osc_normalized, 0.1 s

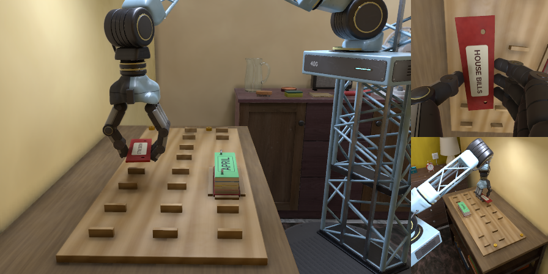R 824 89 103, -2 1 -100, -92 40 2, 50, tips 0 -39 176, 30 33 178, 0 35 178, -30 38 178. Base. Camera 1015 879 367, -40 -87 -28, -91 42 0

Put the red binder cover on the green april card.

[-0.051, 0.020, 0.010, 0.001, -0.005, -0.223, 0.54, 0.000, 0.000, 0.000, 0.000, 0.000, 0.000, 0.000, 0.000, 0.000, 0.000, 0.000, 0.000, 0.000, 0.000, 0.000]
